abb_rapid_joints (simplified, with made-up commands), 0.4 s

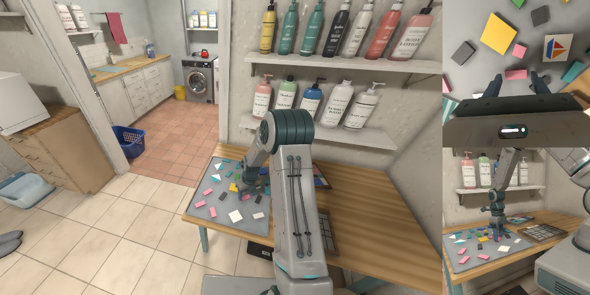R joints -6 40 1 112 -1 28 -19, 526 52 30, 0 0 -100, 43 -90 0, 62. Torso joints 485. Base. Camera 9 154 749, 78 4 -62, 5 -100 0
MoveAbsJ [-5.6,39.6,0.9,112.4,-0.6,27.9,-18.8], v10, fine, tool0;
g_MoveTo 62.3;
Set_torso [485.5];
Set_base [0.0,0.0,0.0];

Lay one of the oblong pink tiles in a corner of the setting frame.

MoveAbsJ [-5.7,40.8,0.8,112.5,-0.7,26.6,-18.7], v30, fine, tool0;
Set_base [-0.1,0.0,0.0];
